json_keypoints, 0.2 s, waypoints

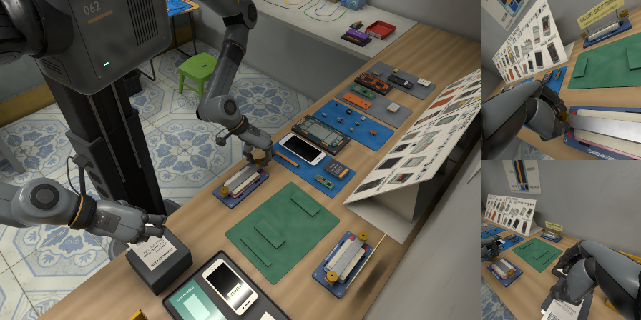R 321 -216 202, -4 58 -82, 100 7 0, 34, tips 17 21 123, 26 72 124, 6 72 125, -13 40 67. L 377 175 56, 3 2 -100, -88 -47 -4, 18, tips 17 -30 123, 25 -64 125, 6 -64 124, -13 -41 58. Base. Camera 682 -430 819, -35 57 -75, 84 54 2
{"right": {"points": [326.6, -284.9, 300.2, 294.1, -217.7, 202.3, 348.4, -213.7, 202.2], "thumb": [16.6, 21.1, 123.1], "index": [25.8, 72.1, 124.5], "middle": [5.6, 72.1, 124.6], "ring": [-13.1, 40.0, 66.7]}, "left": {"points": [373.5, 172.4, 176.3, 360.5, 166.2, 55.7, 393.8, 183.8, 57.1], "thumb": [16.6, -29.6, 123.3], "index": [25.0, -63.8, 124.5], "middle": [5.6, -63.8, 124.4], "ring": [-13.4, -41.1, 58.0]}, "base": [0.0, 0.0, 0.000]}

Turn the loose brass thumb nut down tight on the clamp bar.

{"right": {"points": [326.9, -284.4, 300.2, 294.3, -217.3, 202.4, 348.8, -213.3, 202.2], "thumb": [16.1, 21.3, 123.1], "index": [25.4, 71.9, 124.4], "middle": [5.6, 71.8, 124.1], "ring": [-13.2, 40.0, 66.8]}, "left": {"points": [371.9, 174.1, 176.2, 364.8, 174.7, 55.9, 387.7, 174.9, 56.7], "thumb": [19.6, -52.6, 115.3], "index": [24.2, -52.0, 120.7], "middle": [5.6, -52.4, 119.7], "ring": [-13.2, -41.3, 57.5]}}
